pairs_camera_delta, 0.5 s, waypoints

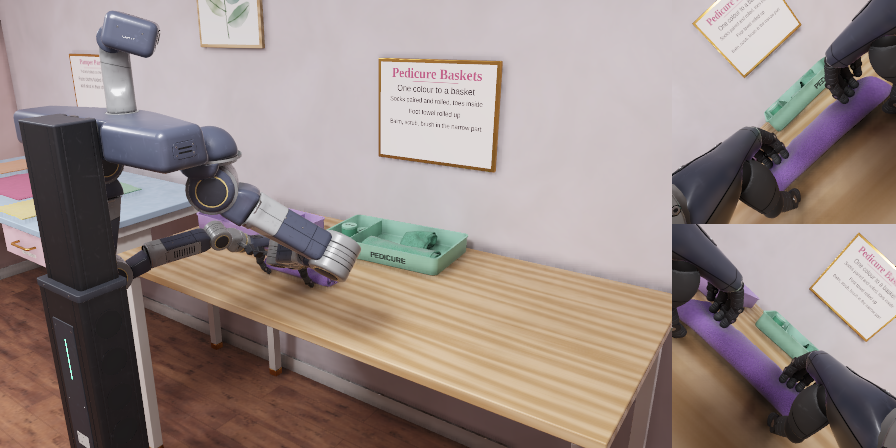R -60 153 1795, 25 74 62, 41 -67 63, 44, tips 15 17 124, 21 76 125, 4 76 125, -13 77 121, -28 79 109. L -188 124 1891, 30 75 58, -67 60 -43, 44, tips 15 -17 124, 22 -76 125, 4 -76 125, -12 -77 122, -27 -79 109. Base. Camera 751, -2 -95 -32

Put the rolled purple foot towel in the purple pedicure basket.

R: position x=+2 y=+0 z=+3 rotation rx=-0.1 ry=+0.0 rz=+0.1 grip=-14 thumb thumb_x=+0 thumb_y=+7 thumb_z=+0 index index_x=+0 index_y=-6 index_z=+0 middle middle_x=+0 middle_y=-9 middle_z=+0 ring ring_x=+0 ring_y=-9 ring_z=+1 little little_x=+0 little_y=-9 little_z=+0 | L: position x=+2 y=+1 z=+3 grip=-16 thumb thumb_x=+0 thumb_y=-8 thumb_z=+0 index index_x=-1 index_y=+9 index_z=+1 middle middle_x=+0 middle_y=+9 middle_z=+0 ring ring_x=+0 ring_y=+9 ring_z=+0 little little_x=+0 little_y=+10 little_z=+0 | base forward=+0 left=+0 turn_left=+0.0
